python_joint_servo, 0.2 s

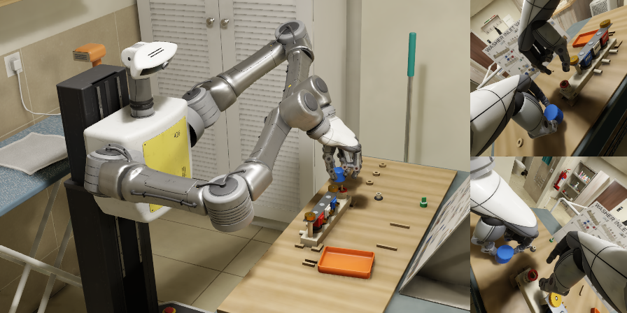R joints 88 29 -58 109 60 -88 66, 606 112 113, 3 1 -100, 87 48 3, 21, tips 14 24 134, 17 76 135, 7 47 81, -11 44 72. L joints 107 83 -100 139 65 -52 70, 561 199 79, 4 -1 -100, -94 34 -4, 17, tips 15 -27 134, 16 -71 135, 7 -49 67, -11 -47 60. Torso joints 533. Base. Camera 1184 -1476 954, -45 79 -42, 88 47 -6
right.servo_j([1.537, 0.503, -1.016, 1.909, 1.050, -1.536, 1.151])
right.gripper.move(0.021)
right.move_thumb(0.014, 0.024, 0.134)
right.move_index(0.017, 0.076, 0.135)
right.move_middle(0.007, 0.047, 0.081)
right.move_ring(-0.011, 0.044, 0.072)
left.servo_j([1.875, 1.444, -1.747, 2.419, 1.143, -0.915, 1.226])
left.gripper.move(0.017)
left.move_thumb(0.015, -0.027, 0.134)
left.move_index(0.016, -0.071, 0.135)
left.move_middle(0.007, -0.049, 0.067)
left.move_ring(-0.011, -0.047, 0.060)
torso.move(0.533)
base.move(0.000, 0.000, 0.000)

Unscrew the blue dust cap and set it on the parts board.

right.servo_j([1.529, 0.493, -1.025, 1.906, 1.031, -1.528, 1.158])
right.move_index(0.016, 0.076, 0.135)
right.move_ring(-0.011, 0.043, 0.071)
left.servo_j([1.837, 1.494, -1.756, 2.389, 1.251, -0.742, 0.902])
left.gripper.move(0.002)
left.move_thumb(0.013, -0.041, 0.130)
left.move_index(0.018, -0.058, 0.132)
left.move_middle(0.007, -0.049, 0.068)
